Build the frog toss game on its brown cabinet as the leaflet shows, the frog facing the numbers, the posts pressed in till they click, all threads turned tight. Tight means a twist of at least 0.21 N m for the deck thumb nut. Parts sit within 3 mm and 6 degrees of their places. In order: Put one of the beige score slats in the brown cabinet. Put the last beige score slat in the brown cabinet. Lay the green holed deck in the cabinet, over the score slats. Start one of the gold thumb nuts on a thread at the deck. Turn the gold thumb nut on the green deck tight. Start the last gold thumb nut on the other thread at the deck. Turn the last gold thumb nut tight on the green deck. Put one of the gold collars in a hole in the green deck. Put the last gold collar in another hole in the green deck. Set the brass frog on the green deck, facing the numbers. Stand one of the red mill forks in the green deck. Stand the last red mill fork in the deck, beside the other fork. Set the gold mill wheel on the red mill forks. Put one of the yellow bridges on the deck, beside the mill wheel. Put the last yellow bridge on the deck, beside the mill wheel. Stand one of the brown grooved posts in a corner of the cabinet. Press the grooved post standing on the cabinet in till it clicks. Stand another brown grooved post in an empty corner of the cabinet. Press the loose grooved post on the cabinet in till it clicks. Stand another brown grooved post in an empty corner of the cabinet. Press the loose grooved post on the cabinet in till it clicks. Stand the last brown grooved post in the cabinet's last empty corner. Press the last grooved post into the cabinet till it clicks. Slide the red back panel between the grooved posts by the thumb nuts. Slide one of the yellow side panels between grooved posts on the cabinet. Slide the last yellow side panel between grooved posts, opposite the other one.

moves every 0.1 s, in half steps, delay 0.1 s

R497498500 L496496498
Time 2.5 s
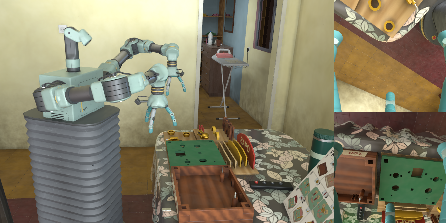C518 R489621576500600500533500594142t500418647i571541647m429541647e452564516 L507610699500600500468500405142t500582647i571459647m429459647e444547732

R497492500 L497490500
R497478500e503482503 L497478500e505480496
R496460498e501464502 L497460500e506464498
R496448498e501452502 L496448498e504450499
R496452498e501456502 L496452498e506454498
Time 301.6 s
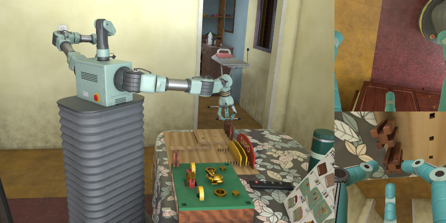C518 R595652695518598512424506565040t500472647i524514646m476514647e547587628 L382601787500600500573500432142t500582647i571459647m429459647e326539742

hold
hold
hold
R500518497t500499500i501501500m499500500
R500536497500502500500
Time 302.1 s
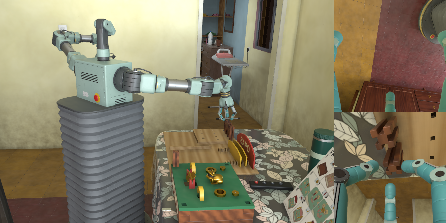C518 R596652695518597513424506565040t500472647i524514646m476514647e547588628 L382601786500600500573500432142t500582647i571459647m429459647e326539742

R500550497
R500546497
R500530497
R497514497
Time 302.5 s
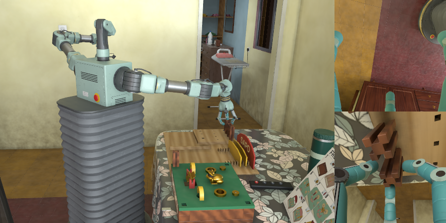C518 R596660695518598512425506566042t500471647i525515647m475514647e546592630 L382601786500600500573500432142t500582647i571459647m429459647e326538742

hold
hold
R499498496
hold
hold
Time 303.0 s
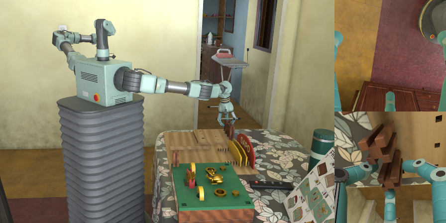C518 R596661695518598512425506566042t500471647i525515647m475514647e545593630 L382601786500600500573500432142t500582647i571459647m429459647e326538742

Rt500505500i497498500m504498500
Rt500513500i490494500m511494500
Rt500513500i490494500m511494500
Rt500506500i489494500m507496500
Rt500506496i493496496m507495495
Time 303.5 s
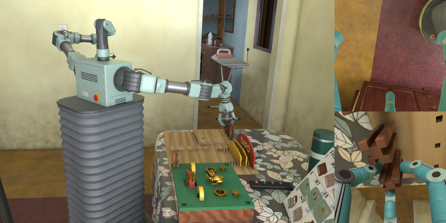C518 R596661695519597512425506566031t500478648i521512648m480512648e545593630 L382601786500600500573500432142t500582647i571459647m429459647e326538743

Rt500511493i486492491m515491490
R499496498t500517491i481488488m521488487
R499474498m520489489
R499448498t500516493i482489490m518489490
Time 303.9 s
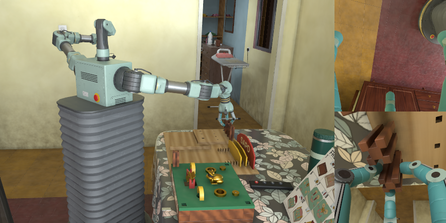C518 R596661695518598512425506566029t500478647i520512646m481511646e545593630 L382601786500600500573500432142t500582647i571459647m429459647e326539743

R499408496
R498376491i482488490
R495354478
R492348458
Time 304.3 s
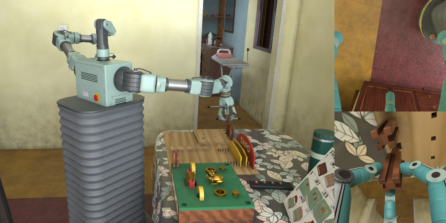C518 R596650695519597512425506566028t500479647i520512646m481510646e547586628 L382601786500600500573500432142t500582647i571459647m429459647e326538742

R483376421t500511495i488491493m512493494
R475416384t500513494i486490492m514492493
R469462350t500514494i484488491m516491492
R468492336t500516493i482487490m518490491
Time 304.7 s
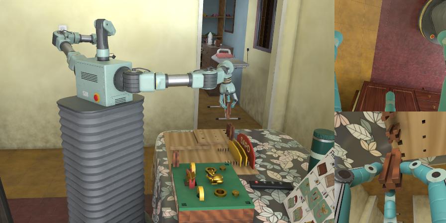C518 R594628685519597512425506566028t500478647i520512646m481511646e550575615 L382601787500600500573500432142t500582647i571459647m429459647e326539742

R466508330
R466514330
R464514331
R464514331
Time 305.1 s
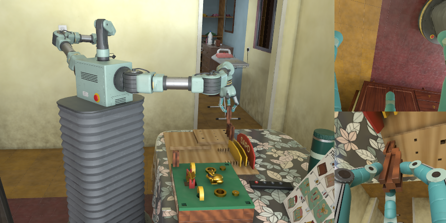C518 R589628658519597513425506566028t500479646i520512646m482511646e548575586 L382601786500600500573500432142t500582647i571459647m429459647e326539743

R462514332
R464514331t500511495i487490493m511493494
R464514331
R465512333
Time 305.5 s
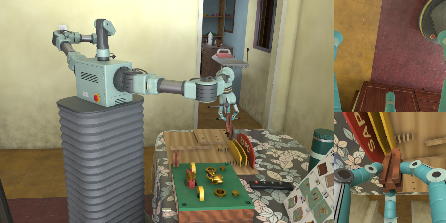C518 R583631630519597513425506566028t500479646i521512646m482511646e539577561 L382601786500600500573500432142t500582647i571459647m429459647e326538743

R464512334
R464512334e398502392 Le503498500
R464516334e395504402
R464518334e391506413
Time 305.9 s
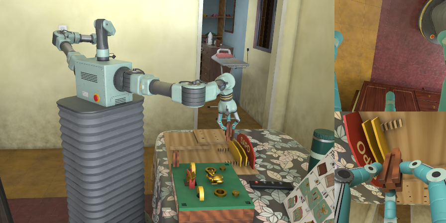C518 R577634599519597512425506566029t500478646i521512646m482511646e519577536 L382601786500600500573500432142t500582647i571459647m429459647e327538743

R464522341e396502425
R468526351e404500439
R473530380e426502457
R480532411e449504472
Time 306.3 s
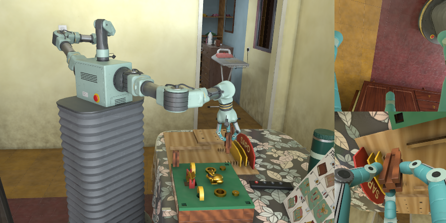C518 R573637576519597513425506566029t500478646i521512646m482511646e506577526 L382601786500600500573500432142t500582647i571459647m429459647e327538743

R488524450e473504486
R494512477e489502493
Re496504501
Rm511492495
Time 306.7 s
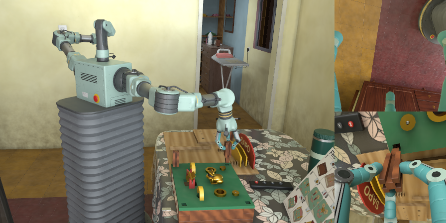C518 R570642565518597513425506566029t500478646i521512646m482511646e499578523 L382601786500600500573500432142t500582647i571459647m429459647e327538743

hold
hold
hold
R500500500498500501500
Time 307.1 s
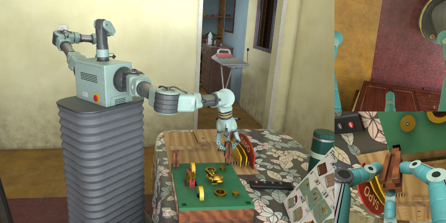C518 R570642565518597512425506566029t500478646i520512646m481511646e499578522 L382601786500600500573500432142t500582647i571459647m429459647e327538743

R500504500495498504500
R501508502493498508500
R501510502
R501510502497498503500
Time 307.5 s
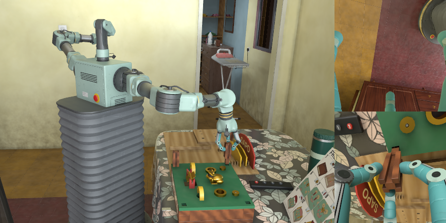C518 R570643565516598510424505565029t500478646i520512646m481511646e500578523 L382601786500600500573500432142t500582647i571459647m429459647e327538743

R499510498
R497510500
R497510500500500500500
R497512500
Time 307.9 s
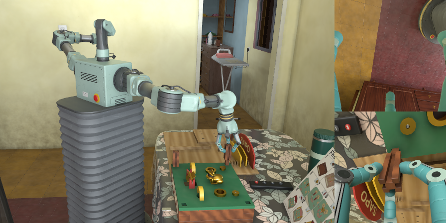C518 R571645565515598509424506564029t500478646i520512646m481511646e502578524 L382601786500600500573500432142t500582647i571459647m429459647e327538743

R500512500
R499512498
R499510498
R497510500
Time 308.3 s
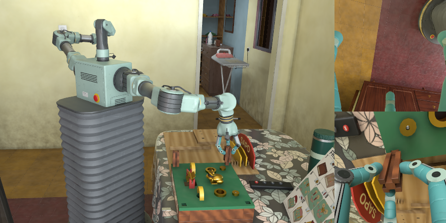C518 R571648565515598509424505565029t500478646i520512646m481511646e502578524 L382601786500600500573500432142t500582647i571459647m429459647e327538743

R497510500
R497510500
R499510498
R499510498
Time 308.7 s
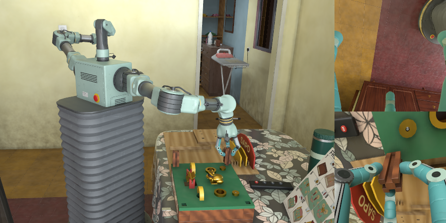C518 R571650565515598509424505565029t500478646i520512646m481511646e502578524 L382601786500600500573500432142t500582647i571459647m429459647e327538743

R499510498
R499510498
R499508498
hold
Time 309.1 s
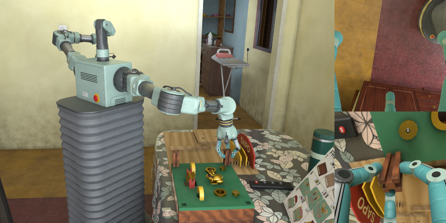C518 R571652565515598509424505565029t500478646i520512646m481511646e503579524 L382601786500600500573500432142t500582647i571459647m429459647e327538743

R499498498t500513494i486488492m513491494
Rt500514494m514491494
R499498498
hold
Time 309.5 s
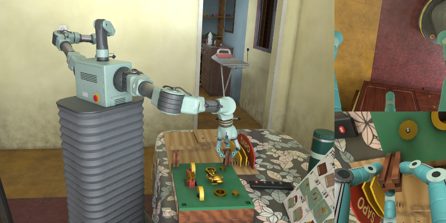C518 R571652565515598509424505565028t500478646i520511646m481510646e503579524 L382601786500600500573500432142t500582647i571459647m429459647e327538743

hold
hold
R499490498t500512495i487490493m511493494
R499480498t500505498i495496498m505497498
R499464498t500499500i501500500m499500500
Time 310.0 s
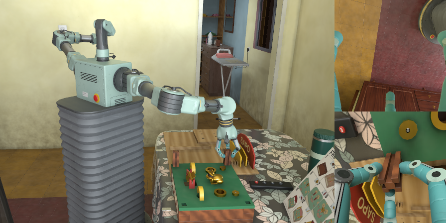C518 R571651565515598509424505565029t500478646i520511646m481510646e503579524 L382601786500600500573500432142t500582647i571459647m429459647e327538743

R497452500t500498500i502501500m499501500
R496448501t500497500i502501500m497501500
R497452503t500497500i503502500m497502500
R497466503i502501500
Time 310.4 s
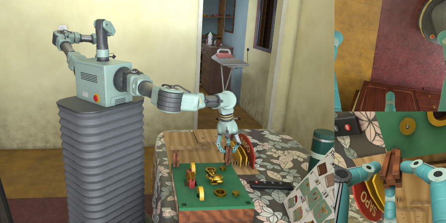C518 R571644565515598509424505565034t500475647i523513646m479511646e502577524 L382601786500600500573500432142t500582647i571459647m429459647e327538743

Ri501500500m497502500
Rt500499500
Ri500501500
Ri500501500
hold
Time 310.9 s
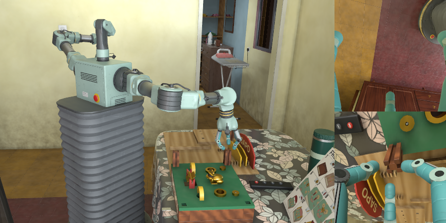C518 R570641565515598509424505565040t500472647i524514646m476514647e502576524 L382601786500600500573500432142t500582647i571459647m429459647e327538743

Rt500506500i496498500m504498500
hold
Rt500506500m504498500
Rt500506500i496498500m504498500
Rt500506500i496498500m504498500
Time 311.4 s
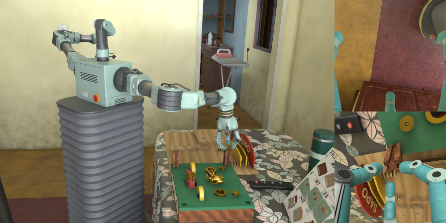C518 R570641565515598509424505565030t500479647i521512646m479512647e502576524 L382601786500600500573500432142t500582647i571459647m429459647e327538743

Rt500506500i496498500m504498500
Rt500506500i496497500m504498500
Rt500506500i496497500m504498500
Rt500506500i496497500m504498500
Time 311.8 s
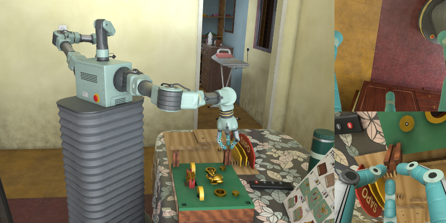C518 R570641565515598509424505565018t500486647i516509647m484509647e502576524 L382601786500600500573500432142t500582647i571459647m429459647e327538743

Rt500506500i496498500m504497500
Rt500506500i495498500m504497500
Rt500505500i495498500m505497500
Ri495497500m505498500
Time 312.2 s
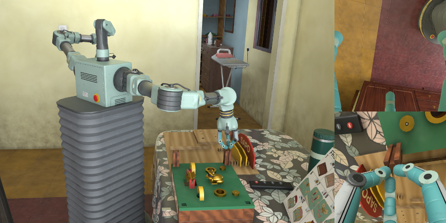C518 R570641565515598509424505565006t500493647i512507647m488506647e502576524 L382601786500600500573500432142t500582647i571459647m429459647e327538743

Ri495497500m505498500
R499504498i495497500m505497500
R497514500i495497499m506497499
R497522500t500505497i494496496m506496496
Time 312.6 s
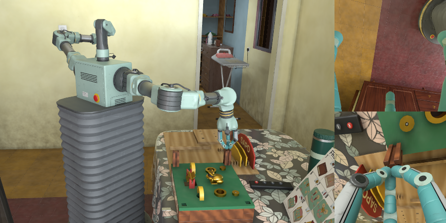C518 R570642565515598509424505565000t500494648i508505648m492505648e502576524 L382601786500600500573500432142t500582647i571459647m429459647e327538743

R500522500t500505497i495497496m505497496
R499520498i495497497m505497496
R499524498t500509496i490494495m510494494
R499524498t500518490i480488486m522487485
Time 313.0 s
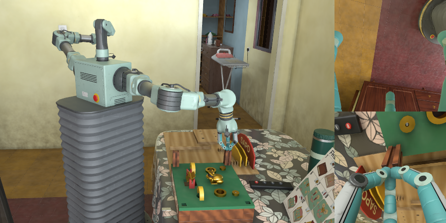C518 R570644565516598509424506565000t500494647i506504646m493504647e502576524 L382601786500600500573500432142t500582647i571459647m429459647e327538743

R500524500t500526482i471483475m531482473
R500518500i471482474
R497508500e502508499
R497502500
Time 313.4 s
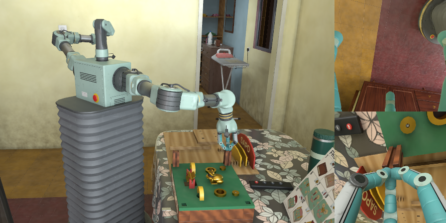C518 R571644565516598509424507565000t500496646i505504645m494504646e502576524 L382601786500600500573500432142t500582647i571459647m429459647e327538743

R497500500
hold
hold
hold
R498482504t500521486i475484479m526484478
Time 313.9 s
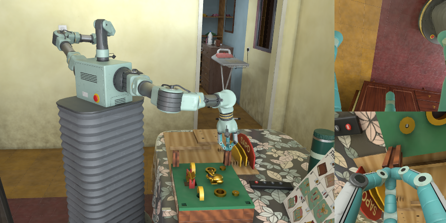C518 R570644565515598509424506565000t500496646i505504645m494504646e502577524 L382601786500600500573500432142t500582647i571459647m429459647e327538743

R501464514t500503494i492494491m509494490
R509456547t500487500i512506500m488506499
R518462583t500476501i520511501m481511500
R527480620502500499500t500479502m482511503
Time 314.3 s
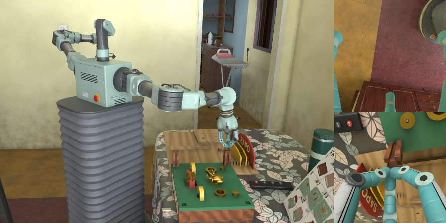C518 R571640567515598509424505565000t500492645i507504644m493504644e503576525 L382601786500600500573500432142t500582647i571459647m429459647e327538743

R532496641m488507502
R535508652i505503501m495503501
R535512654500500497500
R533512656
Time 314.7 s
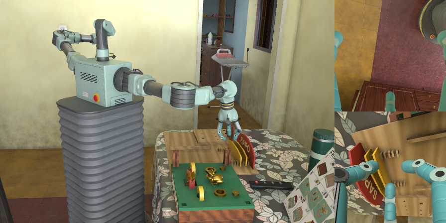C518 R576639589515598510424505565041t500472647i525514646m476514647e517576534 L382601786500600500573500432142t500582647i571459647m429459647e327538743

R532510654
R532510654
R533510653503500497500e584510620
R535512654e577508628
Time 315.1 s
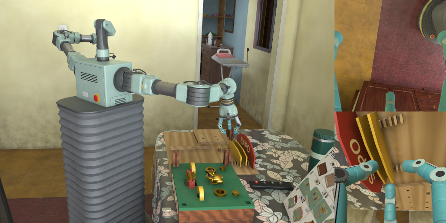C518 R582641615516598510424506565042t500471647i525515647m475514647e533578551 L382601786500600500573500432142t500582647i571459647m429459647e327538743

R535510654502500496500e568506632
R535510654e562508643
R535510654
R535512654
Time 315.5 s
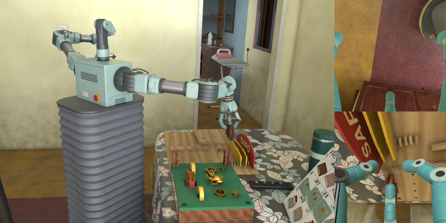C518 R588643640517598510424506565042t500471647i525515647m475514647e544580572 L382601786500600500573500432142t500582647i571459647m429459647e327538743

R533516653502500496500
R530520645
R528524634
R521528606
